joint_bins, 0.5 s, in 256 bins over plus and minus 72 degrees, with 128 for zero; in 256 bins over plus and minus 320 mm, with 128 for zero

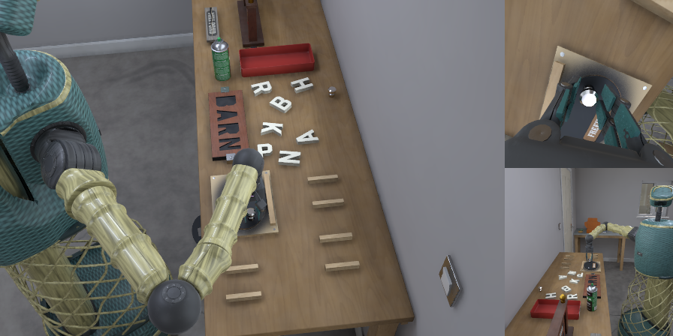R joints 139 88 33 132 -93 -83 155, 486 -438 60, -1 2 -100, -93 37 1, 39. Torso joints 657. Camera 7 -1323 1470, 31 56 -77, 85 -53 -4

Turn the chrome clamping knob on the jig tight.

129 128 127 128 128 128 43 89 128
